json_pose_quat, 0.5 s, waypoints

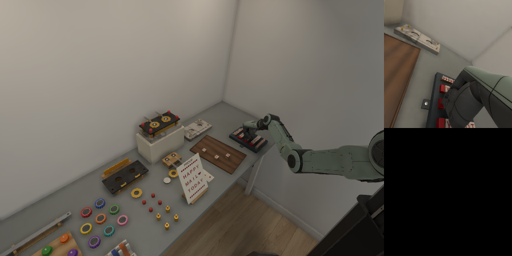R 225 -701 48, 2 -3 -100, 48 -88 3, 0, tips 27 51 97, 25 49 146, 8 52 89, -14 48 80. Base. Camera 572 367 931, 1 -79 -62, -100 -6 5
{"arm": {"position": [0.225, -0.701, 0.048], "rotation": [0.017, 0.969, 0.248, 0.004], "gripper": 0.000, "thumb": [0.027, 0.051, 0.097], "index": [0.025, 0.049, 0.146], "middle": [0.008, 0.052, 0.089], "ring": [-0.014, 0.048, 0.080]}, "base": [0.000, 0.000, 0.000]}

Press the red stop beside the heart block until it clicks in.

{"arm": {"position": [0.214, -0.685, 0.067], "rotation": [0.002, 0.968, 0.250, -0.002], "thumb": [0.027, 0.053, 0.097], "index": [0.022, 0.066, 0.151], "middle": [0.007, 0.052, 0.090]}}
